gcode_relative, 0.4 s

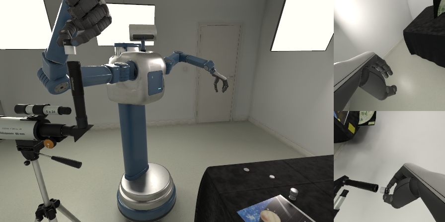R 625 -835 795, 21 -76 -61, 96 27 0, 10, tips 22 45 176, 22 88 178, 9 64 89, -14 60 80, -31 59 72. L 461 658 388, 0 0 -100, -87 -49 0, 40, tips 21 -36 177, 30 -97 178, 6 -97 178, -17 -98 173, -39 -101 155. Camera 1096 -1064 765, -58 75 -32, 80 60 -1

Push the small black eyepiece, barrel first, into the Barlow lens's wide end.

T1 G91 G1 X-0.1 Y0.8 Z-1.8 A-1.1 B-1.5 C0.0 S0.0
T2 G91 G1 X-0.1 Y0.0 Z0.0 A0.0 B0.0 C0.0 S40.4
